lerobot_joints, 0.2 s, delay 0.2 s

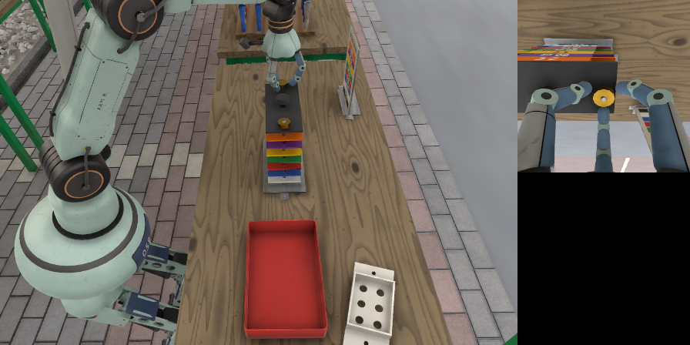R joints -37 19 78 -7 74 -23, 426 301 243, 1 0 -100, 49 87 0, 39, tips 0 -27 147, 24 13 147, -24 13 146. Torso joints 157. Base. Camera 406 -568 823, -5 68 -73, 100 1 -5
{"j1.pos": -36.7, "j2.pos": 18.8, "j3.pos": 78.4, "j4.pos": -7.3, "j5.pos": 73.7, "j6.pos": -22.5, "grip.pos": 27, "thumb_x.pos": 0.0, "thumb_y.pos": -27.2, "thumb_z.pos": 146.6, "index_x.pos": 23.8, "index_y.pos": 13.3, "index_z.pos": 146.8, "middle_x.pos": -23.7, "middle_y.pos": 13.5, "middle_z.pos": 146.3, "t1.pos": 157.1, "forward.pos": 0.0, "left.pos": 0.0, "turn_left.pos": 0.0}

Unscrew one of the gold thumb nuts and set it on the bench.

{"j1.pos": -36.7, "j2.pos": 18.9, "j3.pos": 78.2, "j4.pos": -7.2, "j5.pos": 73.9, "j6.pos": 31.8, "grip.pos": 27, "thumb_x.pos": 0.0, "thumb_y.pos": -26.8, "thumb_z.pos": 146.7, "index_x.pos": 23.4, "index_y.pos": 13.0, "index_z.pos": 146.3, "middle_x.pos": -23.7, "middle_y.pos": 13.1, "middle_z.pos": 146.5, "t1.pos": 157.1, "forward.pos": 0.2, "left.pos": 0.1, "turn_left.pos": 0.0}
